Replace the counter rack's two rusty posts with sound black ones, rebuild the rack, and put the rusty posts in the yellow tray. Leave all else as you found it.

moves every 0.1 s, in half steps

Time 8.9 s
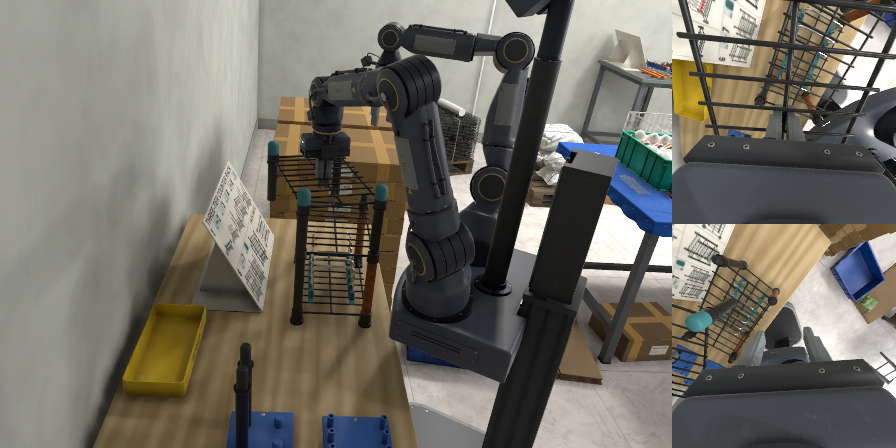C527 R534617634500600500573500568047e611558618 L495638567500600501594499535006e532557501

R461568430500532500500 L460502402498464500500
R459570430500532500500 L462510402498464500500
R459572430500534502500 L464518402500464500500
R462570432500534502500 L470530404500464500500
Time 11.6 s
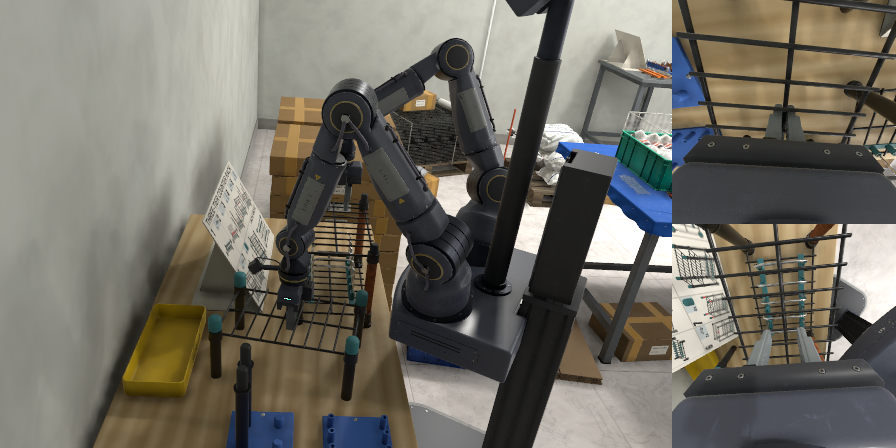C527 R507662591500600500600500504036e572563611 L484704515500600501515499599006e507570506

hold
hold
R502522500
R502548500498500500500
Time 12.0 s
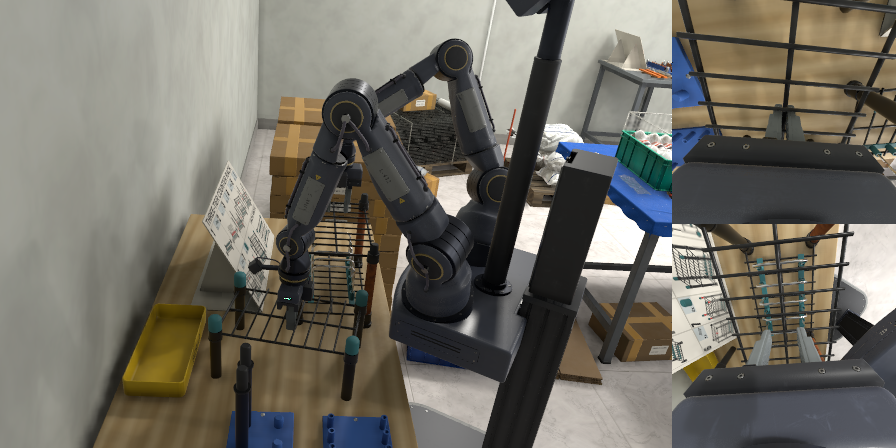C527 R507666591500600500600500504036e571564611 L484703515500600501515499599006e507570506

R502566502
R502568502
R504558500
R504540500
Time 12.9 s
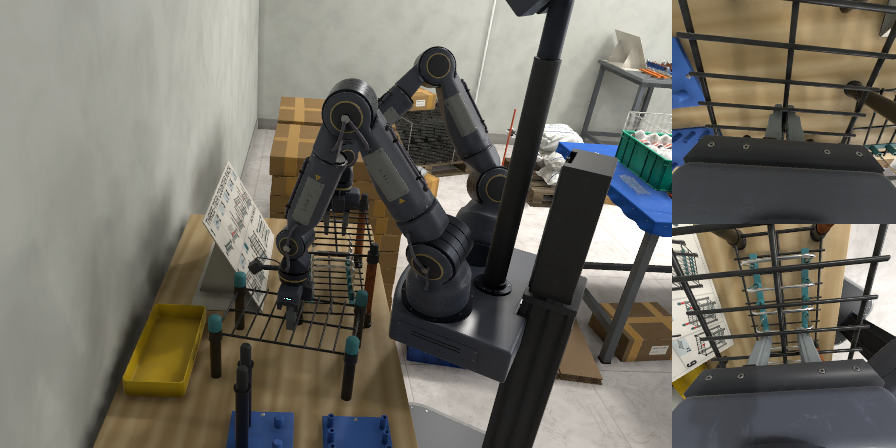C527 R507681591500600500600500504036e562569610 L484704515500600501515499599006e507570505

hold
hold
hold
R502498500
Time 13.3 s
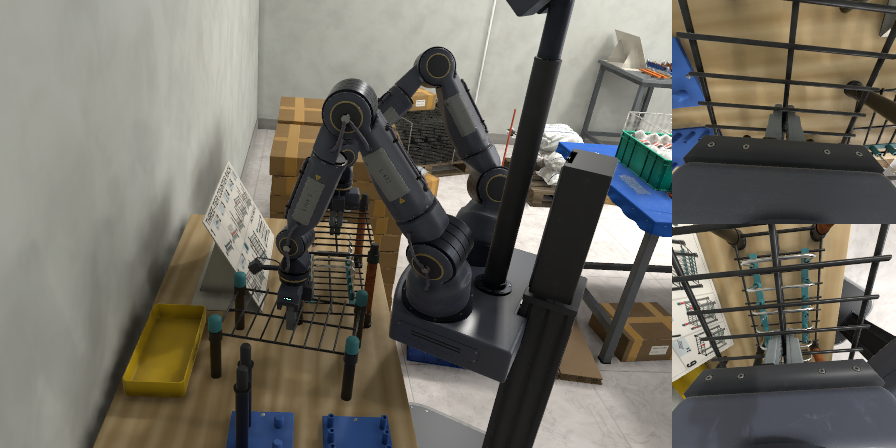C527 R507681591500600500600500504006e561569610 L484704515500600501515499599006e507570505

hold
hold
hold
hold
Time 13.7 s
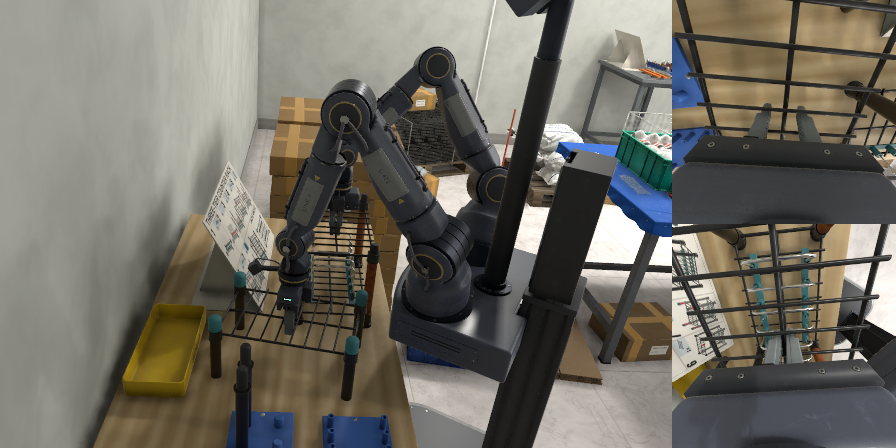C527 R507681591500600500600500504006e561569610 L484704515501600501515499599036e506571506

R502494500
R502480500
R502460500
R502446500
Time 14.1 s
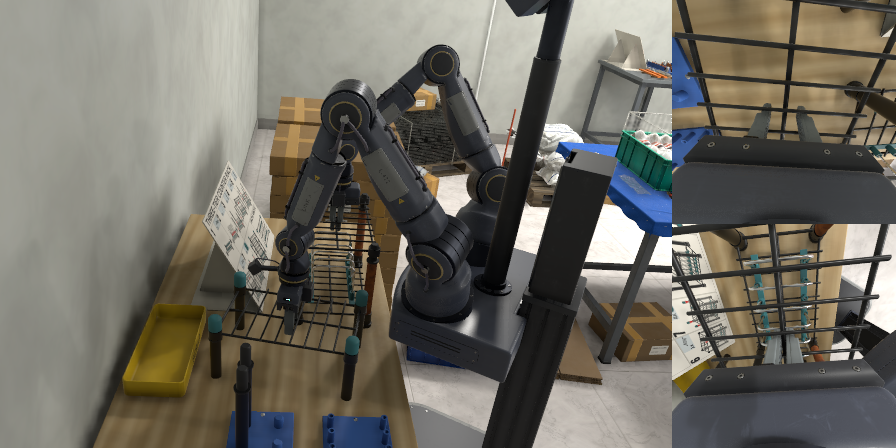C527 R507676591500600500600500504006e564568610 L484704515501600501515499599036e506571506

R502438502
R502444502e527490508
R502456500
R502476500
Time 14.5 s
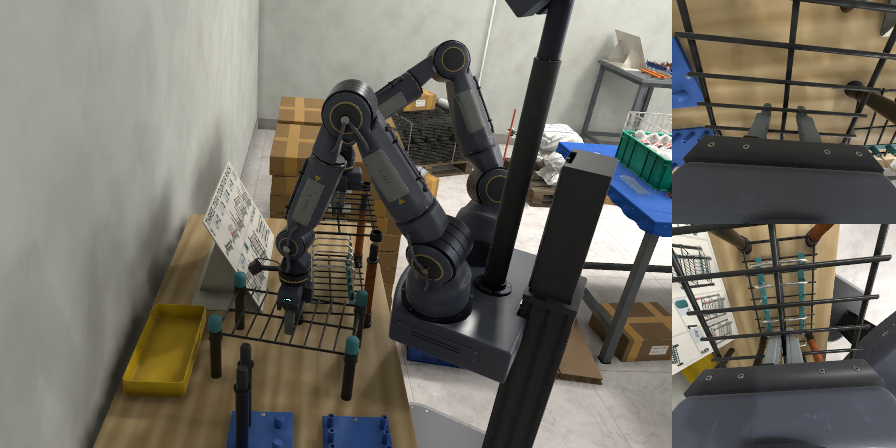C527 R508667591500600500600500504006e570565611 L484704515501600501515499599036e507571505

R500488500
hold
R502496500
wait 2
L504498502
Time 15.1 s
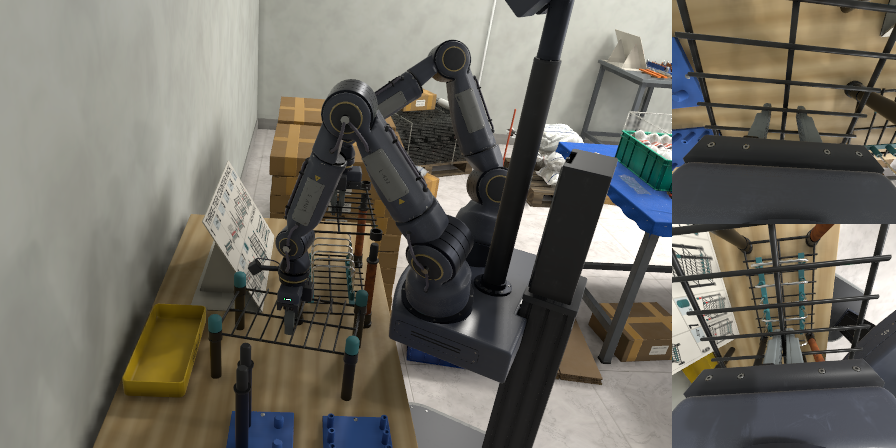C527 R507666591500600500600500504006e570565611 L484704515501600501515499599036e507571505

L504498504
L502498502
hold
hold
hold
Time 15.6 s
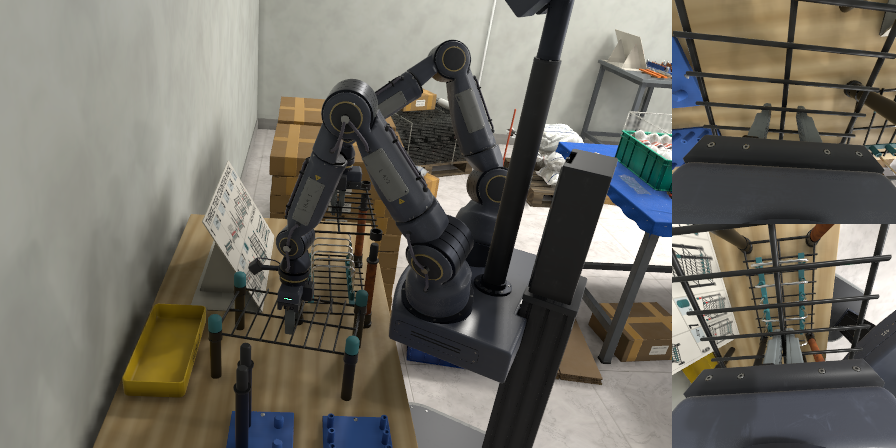C527 R507666591500600500600500504006e570565611 L484704515501600501515499599036e507571506

R507490522500494500500 L502472500
R515486545500486500500 L504444504500500502508
R522482567500480502500 L516434525500504504500
R525482581502476502500 L525440548501510508500
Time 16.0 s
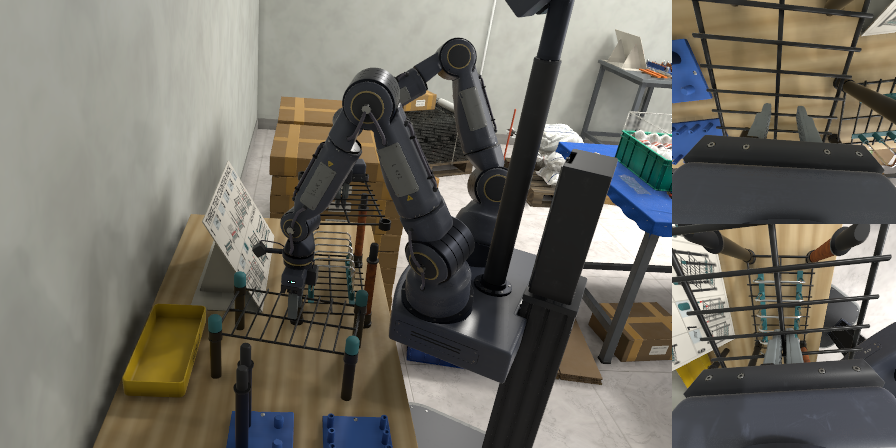C527 R510664602500600500599500516006e575564615 L486693519498600501517499599039e516564503

R526482591502474500500 L532446568501514510500
R528484594500472498500 L537452580501516510500
R531486600500470500500 L542456586503518510500
R531490602502470500500 L542458587505518512500
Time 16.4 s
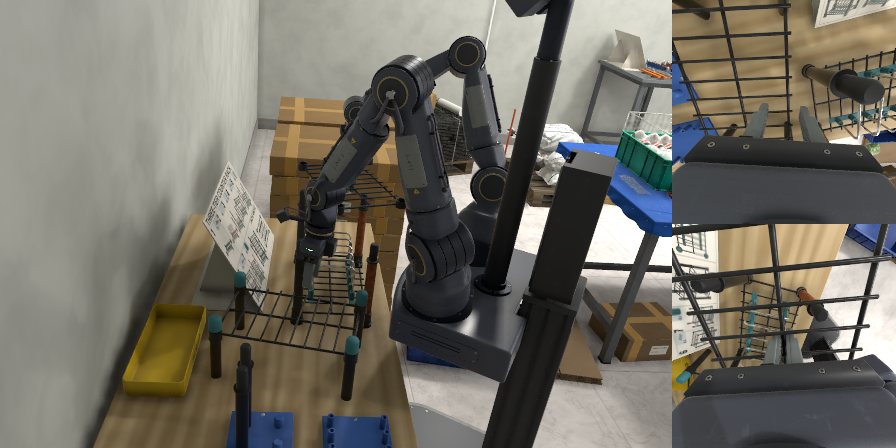C527 R516662620500600499593500536006e583564623 L493684534492600503528500596044e529558506

R530494598502470500500 L542458587505516512500
R528498598502470500500 L540460588505516512500
R528498598500470502500 L540462590505518512500
R528496598500470502500 L540464590505518510500
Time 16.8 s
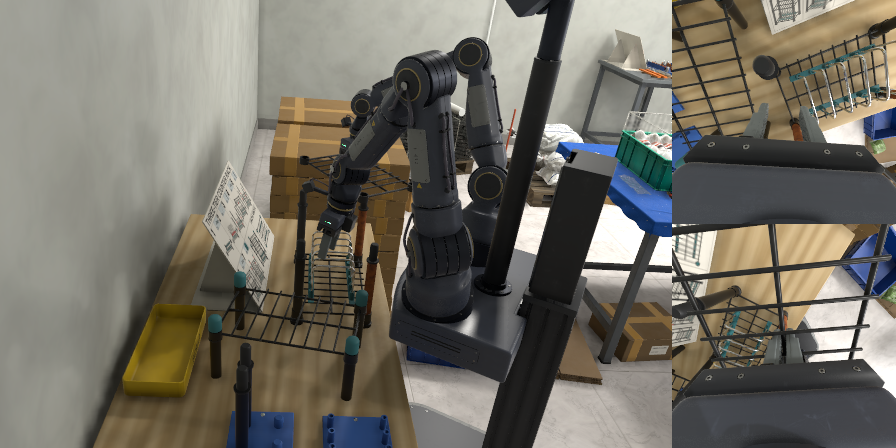C527 R522662642500600500582500557006e589565629 L502675553483598508540500592044e539555510

R528498598502470500500 L540464592505516510500
R526502599502470500500 L538464592507516510500
R526506599502468500500 L538466594507518510500
R526508595502470500500 L536468592507518510500
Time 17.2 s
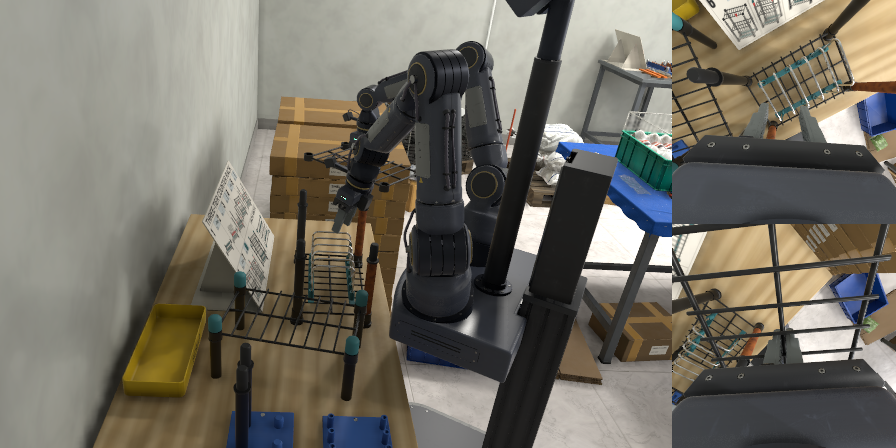C527 R528664667500600500563500578006e591568635 L511667577476596515553500585044e546555516

R524510589502472500500e502528538 L536470594507518510500
R521508577502476500500 L534472592507516510500
R518506561502482502500 L534474594509516509500
R513502541500488502500 L532476596509516509500
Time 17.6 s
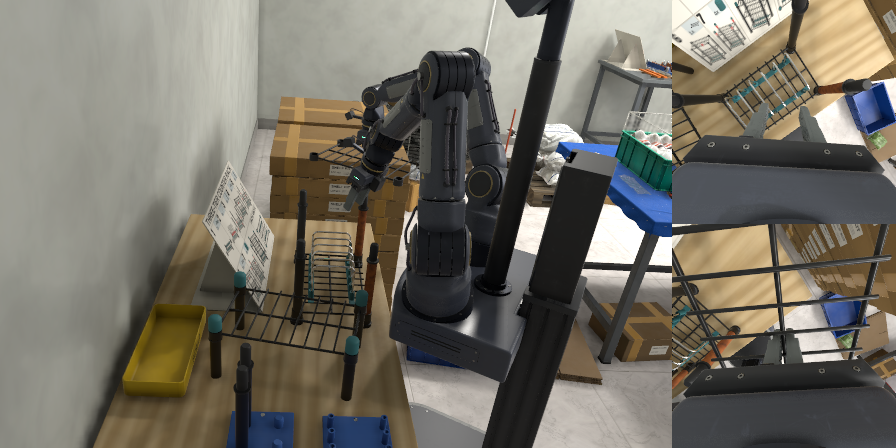C527 R533667683499600500549500587006e592574643 L519661598472593523563500578044e552557525

R507498518500494500500 L528480596507514508500
R502494504 L526486599506512506500
L526498597
L524508591
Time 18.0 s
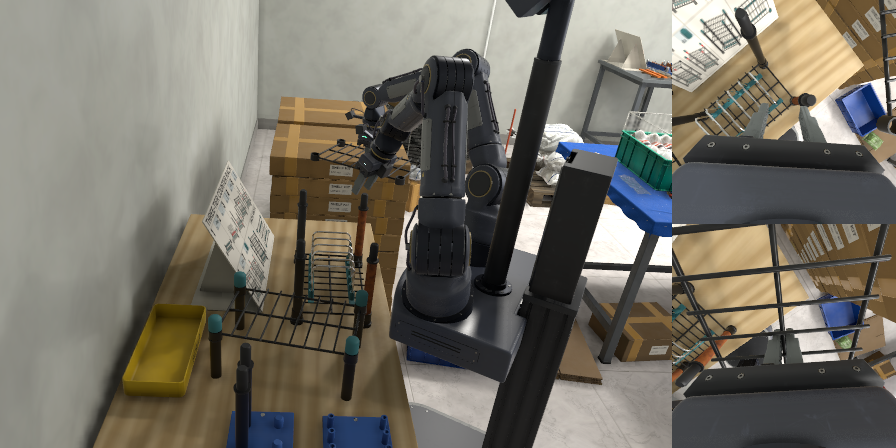C527 R533667685500600500548500588006e592575644 L525659620470592527568500573044e555561538

L521514575
L515514553
R500494496500498500500 L508508528
hold
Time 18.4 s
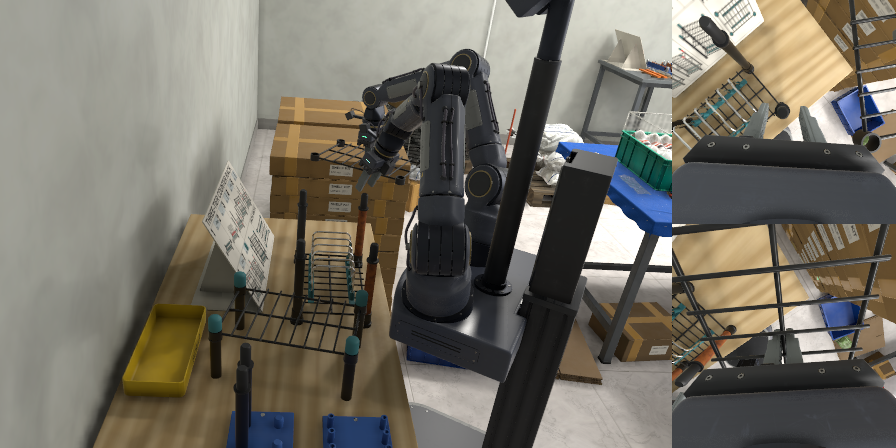C527 R533667685500600500547500588006e591575644 L527662631470592527568500574044e557567548

hold
hold
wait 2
R500494496 L500498496
R500494494 L500498494
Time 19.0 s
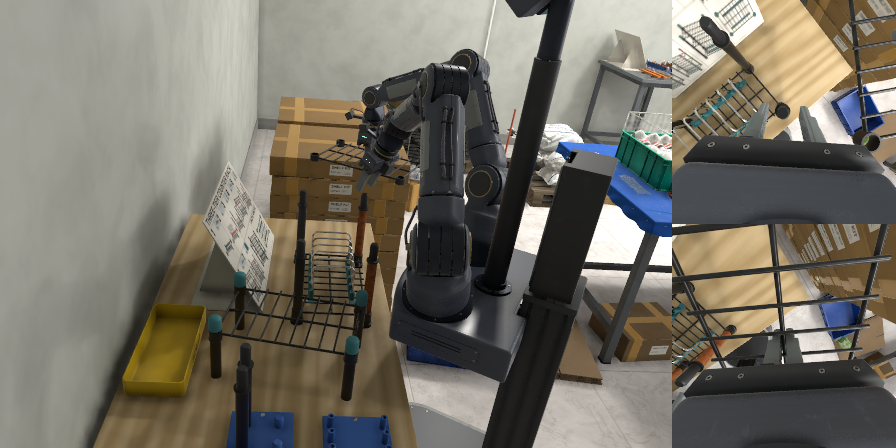C527 R533667685500600500547500588006e591575644 L527662630470591528568500573044e557567548

hold
hold
hold
L504514498500502502500
L506532498
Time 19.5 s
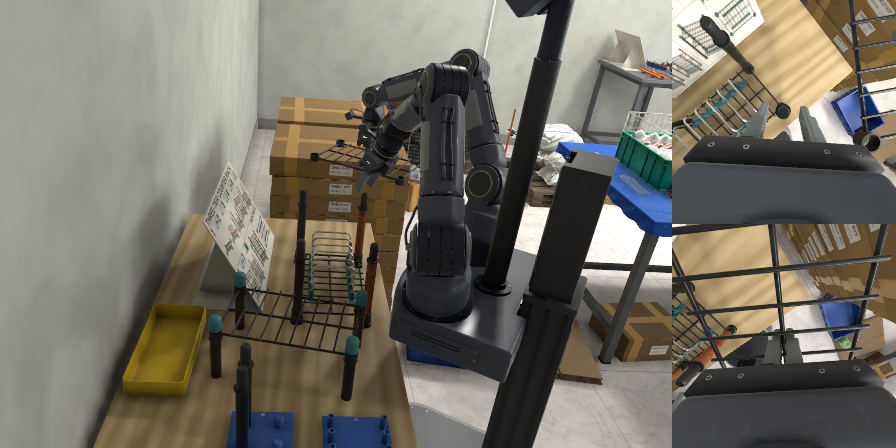C527 R533667685500600500547500588006e591575644 L527663630470591528568500573044e557567548

L504542498
L502540498
L500538496
L502530496
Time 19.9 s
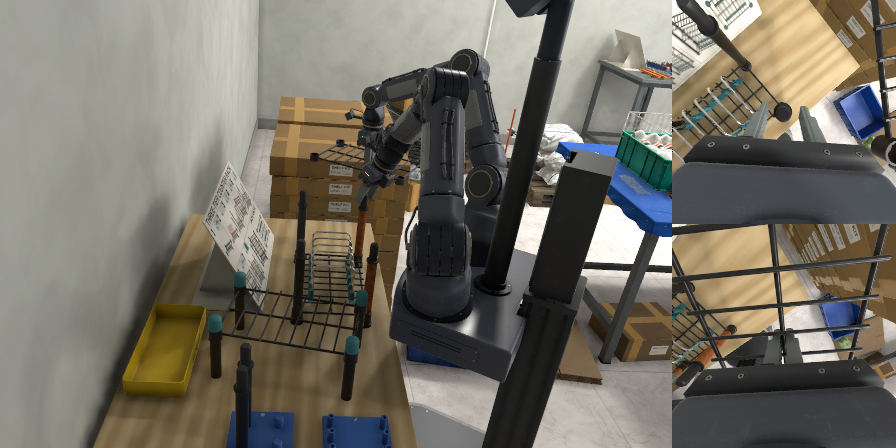C527 R533667685500600500547500588006e591575644 L527672630470591528568501573044e558571553

L502514498
L502502498
hold
L500498496500500500460
L500498498500500500460
L502498498502500500460
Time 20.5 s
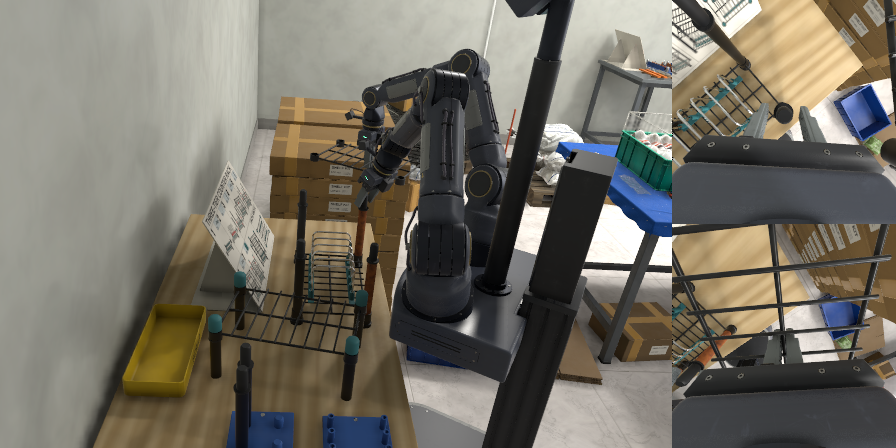C527 R533667685500600500547500588006e591575644 L527674630470591528568501573044e558571554

hold
hold
L500498496500500500466
hold
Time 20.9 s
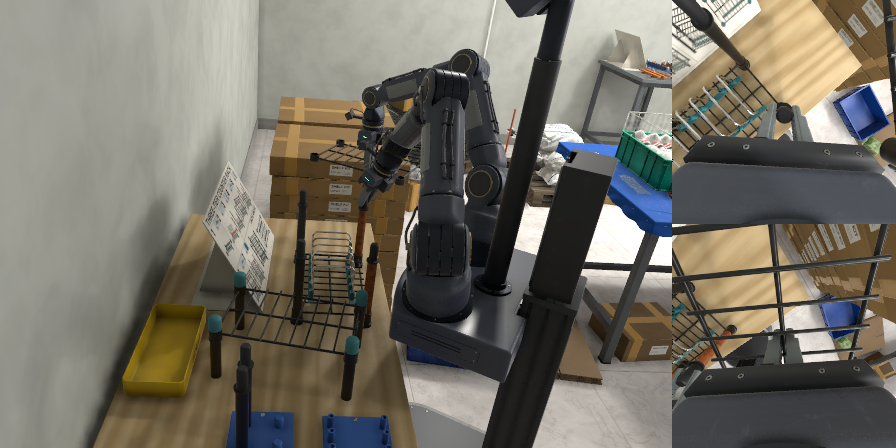C527 R533667685500600500547500588006e591575644 L528674630470591528568500573020e558571554

hold
L502494498
L502478498
L502458498
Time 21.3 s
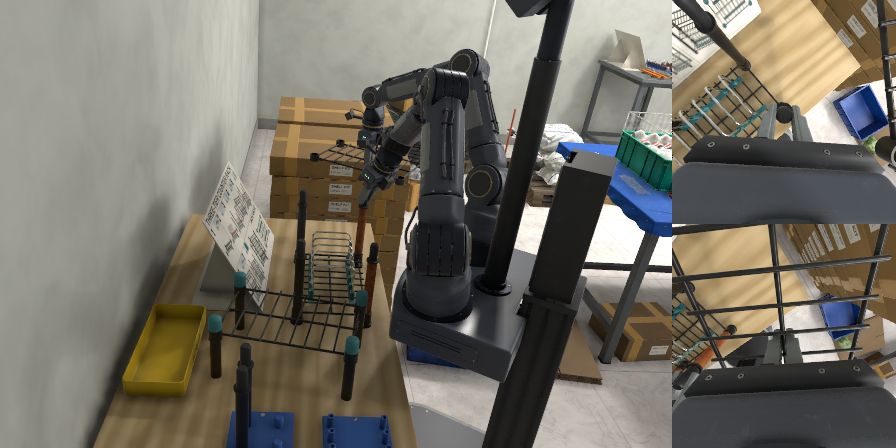C527 R533667685500600500547500588006e591575644 L528673630470591528568500573020e558571553

L500450496
L500454496
L502472498
hold
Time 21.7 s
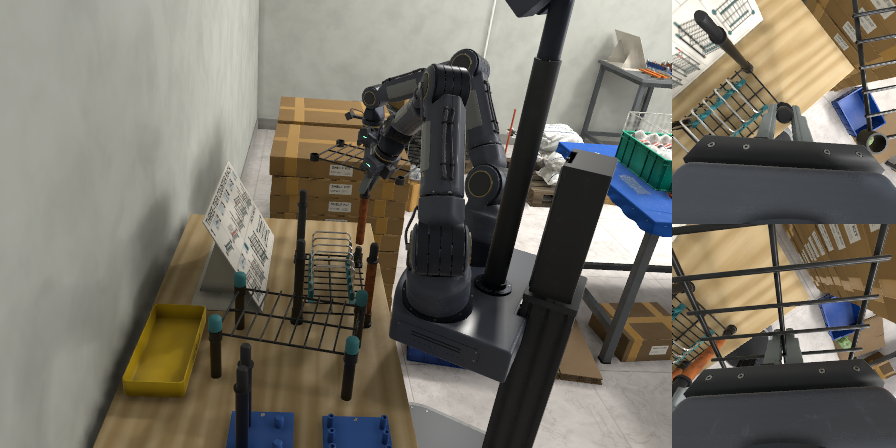C527 R533667685500600500547500588006e591575644 L528664630470591528569500573020e557568549

hold
hold
L482476495498492498500
L464450494496482494500
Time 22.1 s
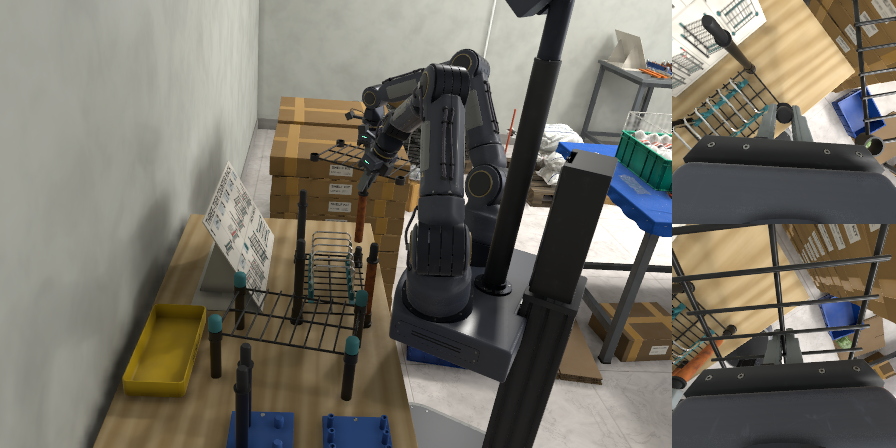C527 R533667685500600500547500588006e591575644 L525661630470592526565500576020e557567549

L447432491493472490500
L439426484493468490500
L434426472493468490500
L435430458495466488500
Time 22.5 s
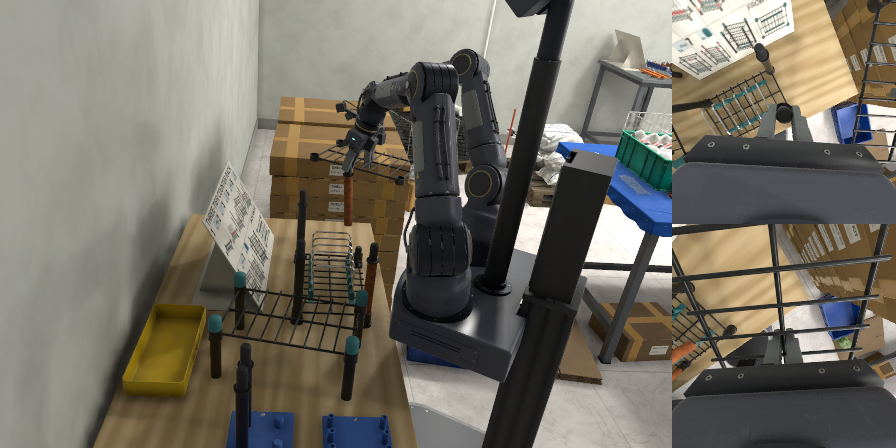C527 R533667685500600500547500588006e591575644 L511646626473595514546500589020e550566546

L434438442495466488500
L437446428495466488500
L445456421497466488500
L444462415497466488500
